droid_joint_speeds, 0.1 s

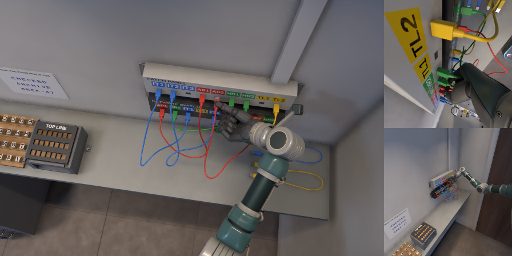R joints 63 23 8 48 60 -95 111, 746 -255 1180, 50 86 7, 7 4 -100, 0, tips 12 36 123, 16 57 126, 6 45 62, -10 43 56, -22 41 51. Torso joints 790. Base. Camera 307 -247 2076, 38 6 -93, 15 -99 0

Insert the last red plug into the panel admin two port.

[0.08, 0.01, -0.02, -0.08, -0.01, -0.12, 0.15, 1.00, 0.000, 0.000, 0.000, 0.000, 0.000, 0.000, 0.000, 0.000, 0.000, 0.000, 0.000, 0.000, 0.000, 0.000, 0.000, 0.000, 0.000, 0.000, 0.00]
